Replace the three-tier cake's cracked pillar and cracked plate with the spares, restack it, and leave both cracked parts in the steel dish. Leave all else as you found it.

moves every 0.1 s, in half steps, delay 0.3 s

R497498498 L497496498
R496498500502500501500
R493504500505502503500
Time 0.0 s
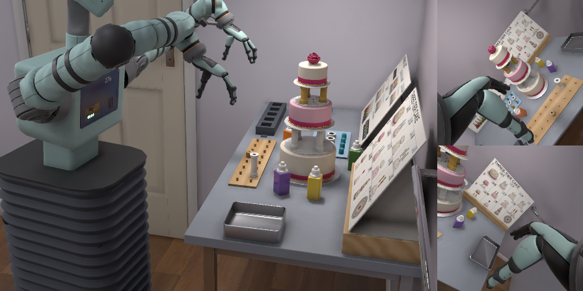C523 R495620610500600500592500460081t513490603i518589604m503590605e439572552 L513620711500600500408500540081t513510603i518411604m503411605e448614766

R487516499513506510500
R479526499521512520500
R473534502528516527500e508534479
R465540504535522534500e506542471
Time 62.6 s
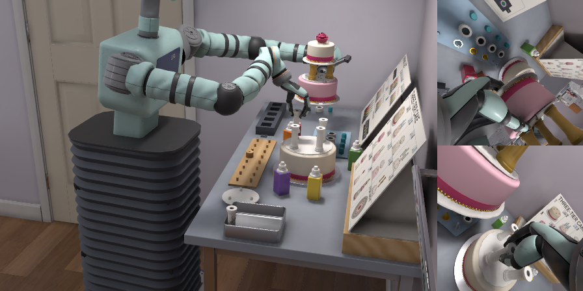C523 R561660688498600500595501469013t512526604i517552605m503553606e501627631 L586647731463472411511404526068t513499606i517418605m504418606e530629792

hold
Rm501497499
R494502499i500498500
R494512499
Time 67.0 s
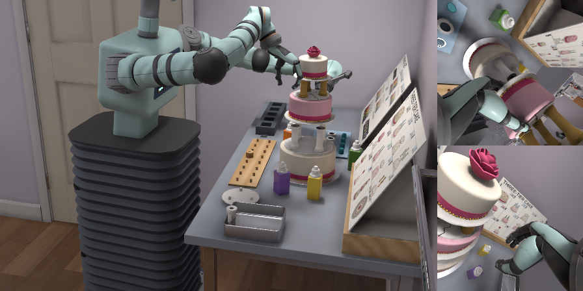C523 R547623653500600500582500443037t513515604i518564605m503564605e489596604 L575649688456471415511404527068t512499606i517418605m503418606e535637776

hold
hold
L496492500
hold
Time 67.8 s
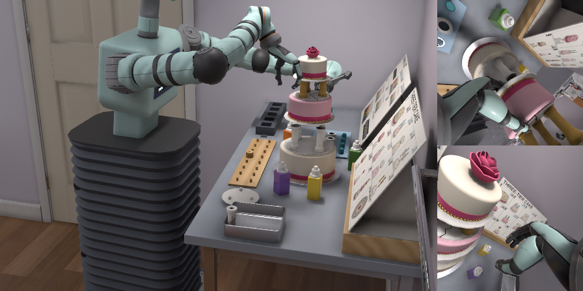C523 R547623653500600500582500443037t513515604i518564605m503564605e489597604 L575649688456471415511404527068t512499606i517418605m503418606e535637776

L496504500497494501500
L493506500
L494508499
L494506499500500500500
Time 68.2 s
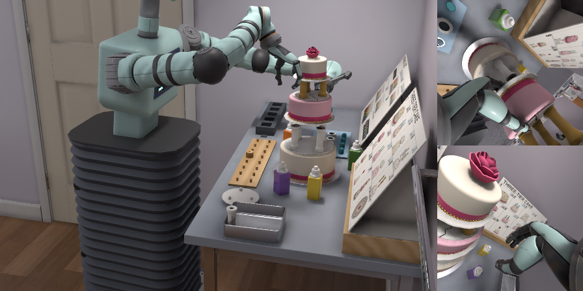C523 R547623653500600500582500443037t513515604i518564605m503564605e489596604 L575650688457471414510404527068t512499606i517418605m503418606e535638776

L496502500503500499500
hold
L494494499
hold
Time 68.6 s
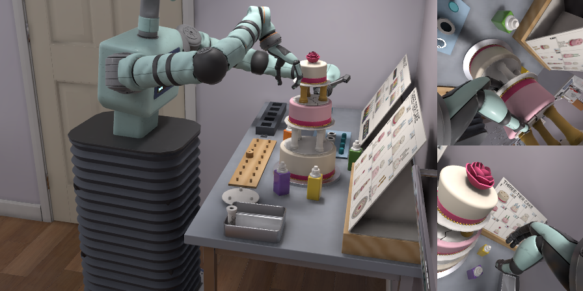C523 R547623653500600500582500443037t513515604i518564605m503564605e489597604 L575653688458472414509404526068t512499606i517418605m503418606e534639777

hold
Lt500480500i500524500m500514499
L496494500501500498500t500491501i500511501m500506500
Lt500500501i500499500m500499500
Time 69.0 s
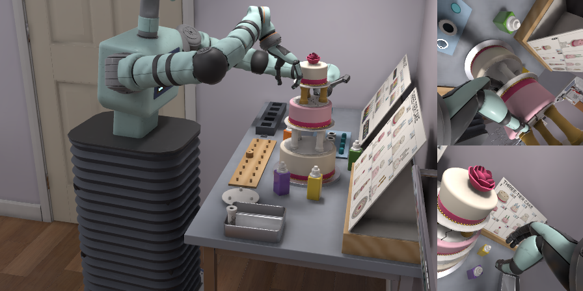C523 R547623653500600500582500443037t513515604i518564605m503564605e489597604 L575653688458473413509404525068t512499606i517418605m503418606e534639777

Lt500501500
Lt500501500i500498500m500498500
L497496501t500501500i500499501m500499501
L501496510t500503499m500497500
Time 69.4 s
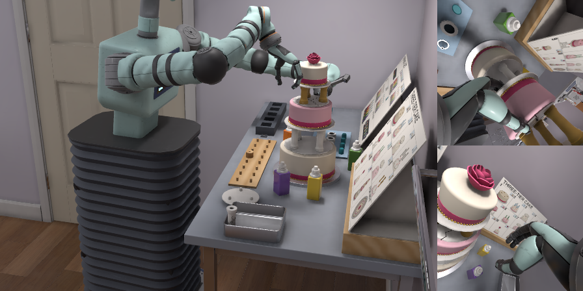C523 R547623653500600500582500443037t513515604i518564605m503564605e489597604 L575653688458474413509403524072t512501606i517417605m503417606e534638777

L505496522i500498500
L511498535m500498500
L516496546t500501500
L518492551501500498500
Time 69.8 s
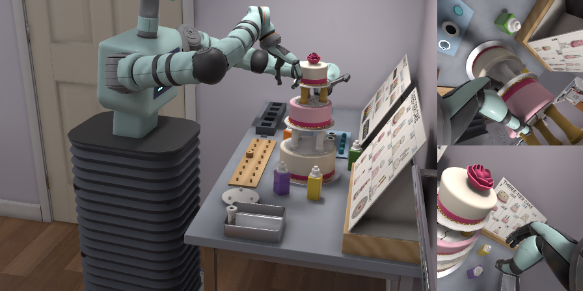C523 R547623653500600500582500443037t513515604i518564605m503564605e489597604 L575653690458474413509403525076t512502606i517414605m503414606e534638777

L518484547504502498500t500502499i500503500m500501499
L514462523507506497500t501500500i500501500m501499499
L508438495509508496500t500494501i500504501m501501499
L501418475513510494500t500502500i501500501m500503500
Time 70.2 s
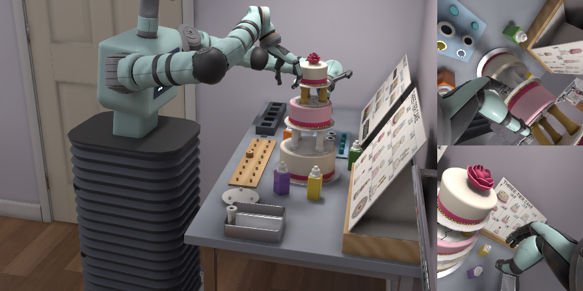C523 R547623653500600500582500443037t513515604i518564605m503564605e489597604 L580652700458475413508403524079t512504605i517413605m503412606e534636780

L499404464516514493500
L500404462516514493500
L498412466516512493500m500501500
L497434475510508495500
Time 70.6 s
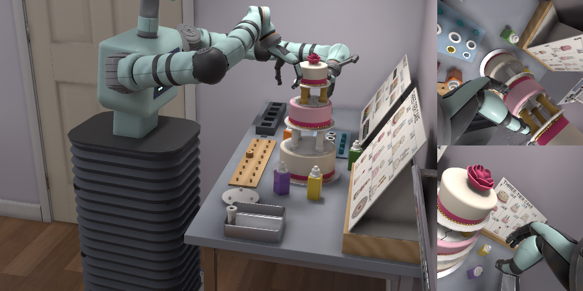C523 R547623653500600500582500443037t513515604i518564605m503564605e489597604 L582639698451483415506401516076t513503605i518415606m504414605e537627777

L496460483505506496500i500499499
L497480493
L496492500
hold
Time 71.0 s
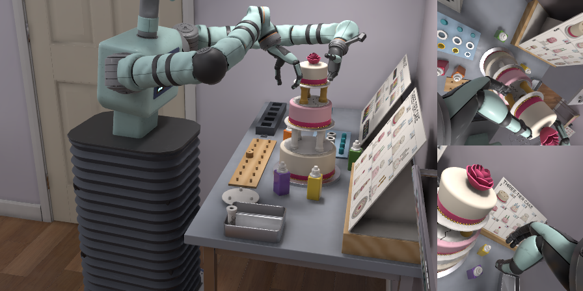C523 R547623653500600500582500443037t513515604i518564605m503564605e490597604 L582623692444494418503400506077t512506605i518417606m503416605e541612765

hold
hold
hold
L494498499
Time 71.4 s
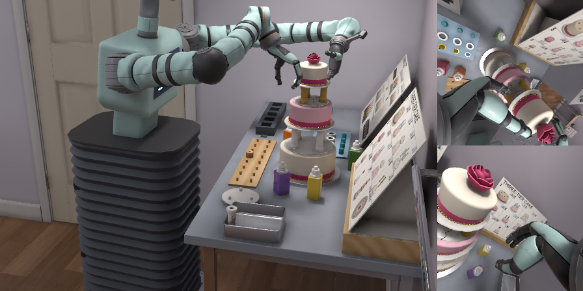C523 R547623653500600500582500443037t513515604i518564605m503564605e489597604 L582622692443494418503400505076t512506605i518419607m503416605e541610763

hold
L496498500
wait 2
L489498491
L485498483
L479498477
L476498471
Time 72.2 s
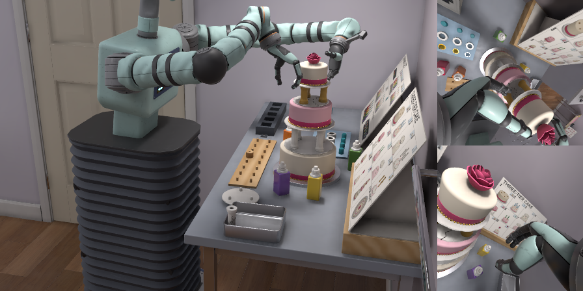C523 R547623653500600500582500443037t513515604i518564605m503564605e489597604 L582622692443494418503400505076t512506605i518419607m503416605e541610763

L473498467
L472498469
L478498475
L485498483t500498500m500502500
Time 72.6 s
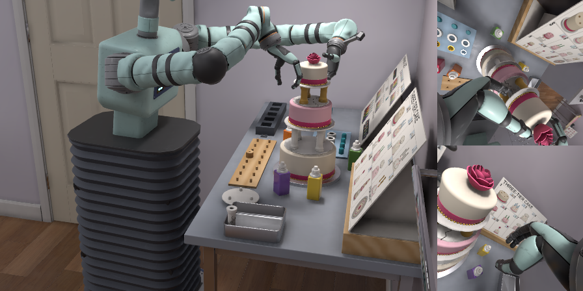C523 R547623653500600500582500443037t513515604i518564605m503564605e489597604 L579622687443494418503400505076t512506605i518419607m503416605e541612764

L489496491t500492500i500502499m500508500
L493492496t500489500i500506499m500512500
Lt500490500i500499499m500512500
Lt500490500i500492498m500512500
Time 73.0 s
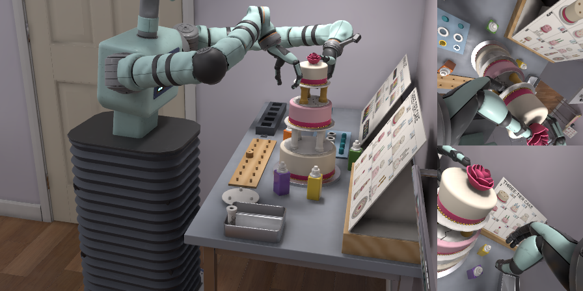C523 R547623653500600500582500443037t513515604i518564605m503564605e489597604 L575623681443494418503400505076t512506605i518419607m503416605e541614764

Lt501500500i500494499m500501500
Lt501489500i500506501m500504499
L496496500t501478498i499518502m500508499
Lt501471496i499520501m500511498
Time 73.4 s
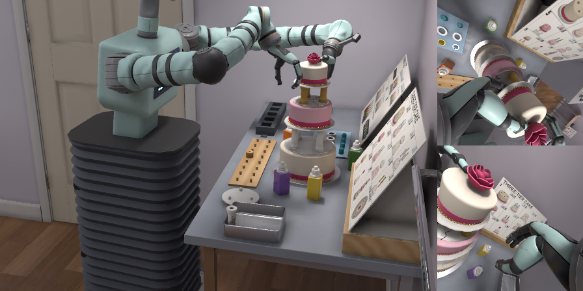C523 R547623653500600500582500443037t513515604i518564605m503564605e489597604 L575622681443494418503400505060t513495605i518419606m503426606e541613763

L496498500502500501500m500512498
Lt502472495i500515499m501514498
hold
hold
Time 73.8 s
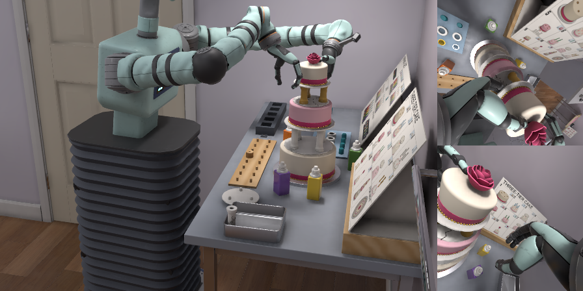C523 R547623653500600500582500443037t513515604i518564605m503564605e489597604 L574622681443494418503400505055t513493605i517425607m503425605e541613763

L496486500m500514498
L496474500
L496464502
R497496501 L498460511
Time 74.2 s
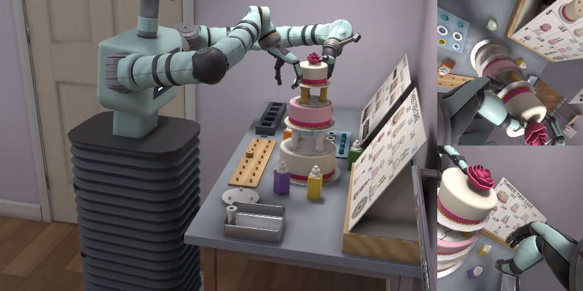C523 R547623653500600500582500443037t513515604i518564605m503564605e489597604 L574622681443494418503400505055t513492605i518425607m504425605e541613763

R503492507 L503470533
R513488517 L509486557
R530486535 L516494573
R545486549500500500500 L517498582
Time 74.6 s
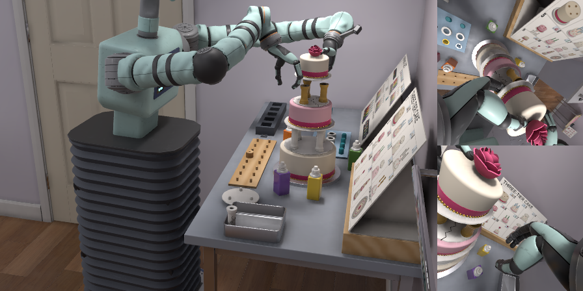C523 R547623653500600500582500443037t513515604i518564605m503564605e490597604 L575615683443495418503400504055t514492605i518425606m503425605e541610763

R551496555 L516500583
R548506551e534526571 L515498582t500473495
R533508537 L515496578
R517508522 L514496572
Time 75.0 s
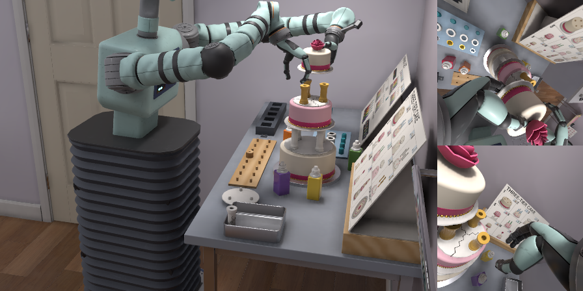C523 R556621661499600500582500443037t513515604i518564605m503564605e494596613 L580615699443495418503400504054t514492605i518425606m503425605e540608770

R505504508 L507496554
L500496533
L496496514
hold
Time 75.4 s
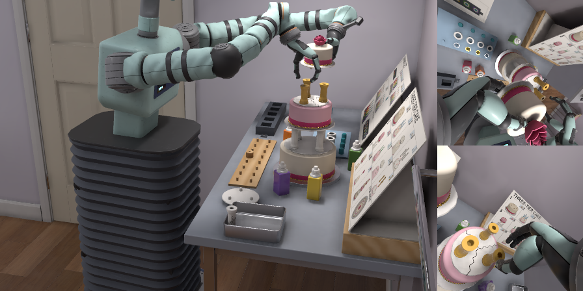C523 R563623669499600500582500443037t513515604i518564605m503564605e499599624 L584615716443494418503400505054t513492605i518425606m503425605e538605775

R496496500
hold
hold
hold
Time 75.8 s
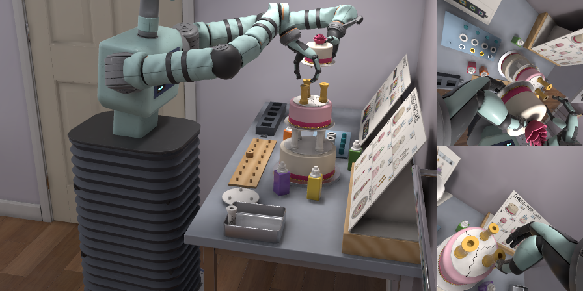C523 R563623669500600500582500443037t513515604i518564605m503564605e499599624 L585615720443495418503400504054t513492605i518425606m503425605e538604776

hold
R495496497
L492494497
hold
L492496497
hold
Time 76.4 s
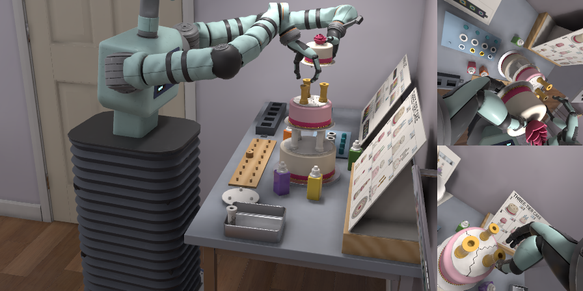C523 R563623669500600500582500443037t513515604i518564605m503564605e499599624 L585615720443495418503400504054t513492605i518425606m503425605e538604776

R496500500 Lt499473495
R496508500
R496522500
R495534497
R495534497t500506500i500495500m500494499
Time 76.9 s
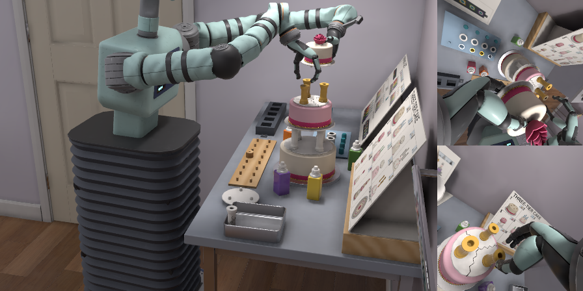C523 R563624669500600500582500443037t513515604i518564605m503564605e499599624 L585615719443495418503400504054t513492605i518425606m503425605e538604776

R494526499t500511500i500489500m500488499
R496514500t500512500i500489500m500488500
Rt500510500i500489500m500489500
Rt500508500i500495500m500496500 Lt502473495
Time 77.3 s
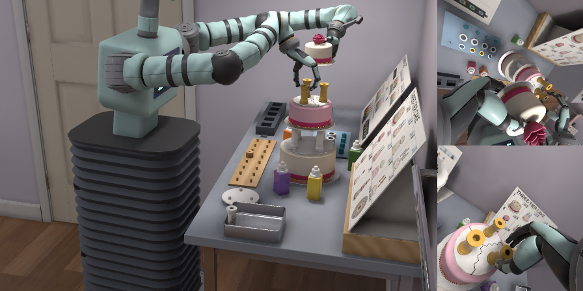C523 R563630668500600500582500443035t513515604i518563605m503563605e500603623 L585615719443495418503400504055t511492605i518425606m503425605e538604776

Rt500497500i500495500m500501500
R497498498t500502499i500499499m500498499
Rt500506497i499496498m500496498
Rt500506498i499499499m500497499
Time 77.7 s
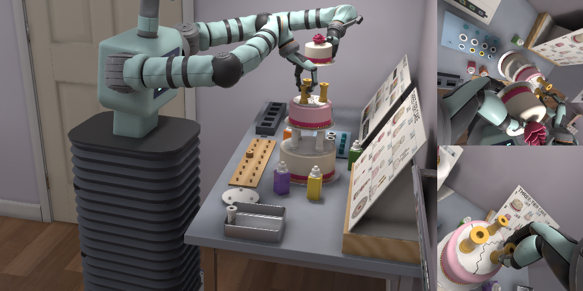C523 R563633669500600500582500443014t513525605i518552606m503552606e500605623 L585615719443495418503400504055t511492605i518425606m503425605e538604776

hold
hold
R494484499t500506499i500497499
R495472497m500497499
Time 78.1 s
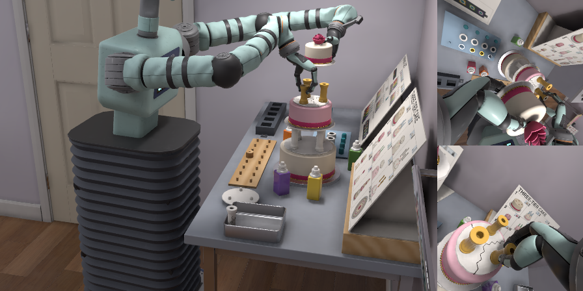C523 R563633669500600500582500443014t513525604i517551605m503552605e500605623 L585615719443495418503400504055t512492605i518425606m503425605e538604776

R493472496
R490478489
R479482470e493502474
R466490448
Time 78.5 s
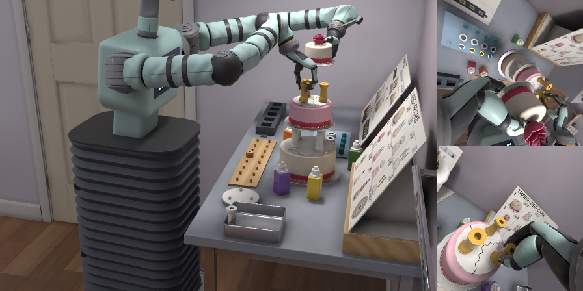C523 R563630668500600500582500443014t513525604i517551605m503552605e499603623 L585615719443495418503400504055t512492605i518425606m503425605e538604776

R462510425 Lt503473495
R462528410t500508498i500496499m501496499
R471548411t500509498e465554428
R479566416i500495499e466570441
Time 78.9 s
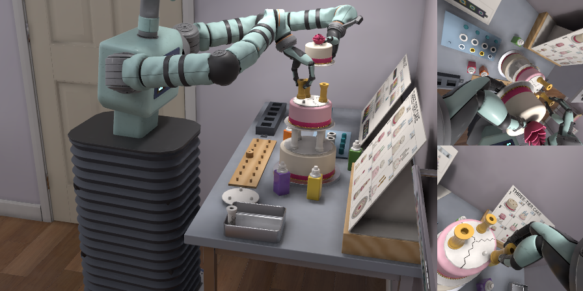C523 R559627663500600500582500443014t513525604i517551605m503552605e497602616 L585615720443495418503400504055t512492605i518425606m503425605e538604776

R486576425t500509497m500495498e463574449
R491582431
R493586436
R493588439t500507498
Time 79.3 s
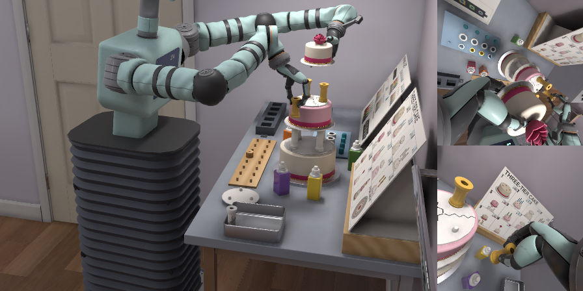C523 R553638644501600500582500443013t513526604i518551605m503552606e488612599 L585615719443495418503400504055t513492605i518424606m503425605e538604776

R493588444t500506499i500497499
R492590445
R489592446
R486590447t500509498i499496499
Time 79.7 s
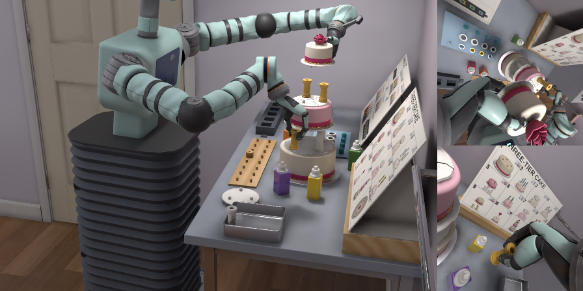C523 R552657629500600500582500443013t513526604i518550605m503552606e479627591 L585615719443495418503400504055t513492605i518424606m503425605e538604776

R481586448t501510497
R477578453
R477558465t500508498
R480540478t500505499i500498499m500497499
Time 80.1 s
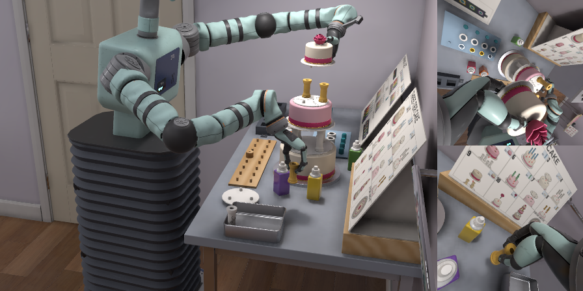C523 R550678617500600500582500443013t513525604i518550605m503552605e470639586 L585615719443495418503400504055t513492605i518424606m503425605e538604776

R489528491t500501500i500499500m500499500
R495520497t500499500i500501500m500501500
Rt500499500i500501500m500501500 Lt500473495i500516500
R497500501t500498500i500502500m500502500
